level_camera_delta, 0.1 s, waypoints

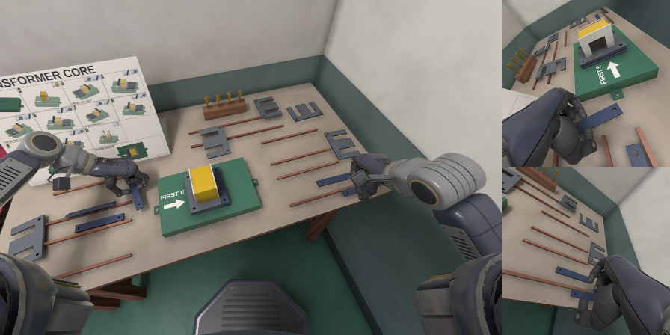R 271 479 279, 0 100 0, 0 0 100, 16, tips 17 25 107, 17 69 108, 6 43 74, -10 40 66, -22 39 59. L -349 570 309, 9 98 -18, -87 -1 -50, 9, tips 18 -30 107, 18 -62 108, 7 -45 63, -10 -43 56, -22 -42 51. Base. Head 0 55. Camera 592, 0 82 57, 100 0 0

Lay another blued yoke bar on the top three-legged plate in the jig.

R500500500500499500501t500500500i500500500m500500500r500500500l500500499 L527481507500500500491t500495497i501508496m500500500r500500500l500500500 B500500500 E500499
